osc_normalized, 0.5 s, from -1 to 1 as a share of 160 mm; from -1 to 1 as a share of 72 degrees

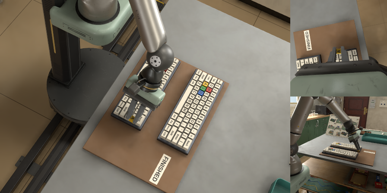R 386 -386 934, -5 -49 -87, -99 11 0, 15. Camera 594 -966 2166, -15 47 -87, 88 46 10

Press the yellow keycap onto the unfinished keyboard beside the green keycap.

[-0.065, 0.733, 0.052, 0.006, -0.005, 0.041, 0.80]
